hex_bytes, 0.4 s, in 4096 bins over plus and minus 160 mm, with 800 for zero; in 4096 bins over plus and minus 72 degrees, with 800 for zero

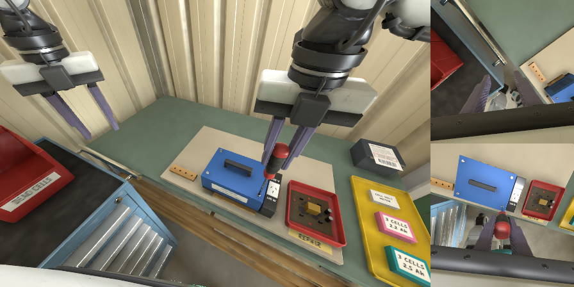R 126 237 188, 0 100 0, 96 0 -29, 29. L -301 240 294, 0 100 0, 82 0 57, 53. Base. Head 8 45. Camera 496, 0 71 71, 100 0 0

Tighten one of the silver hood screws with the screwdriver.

80180980D7F77FCD58FFF80080080080080080094F800800800800800
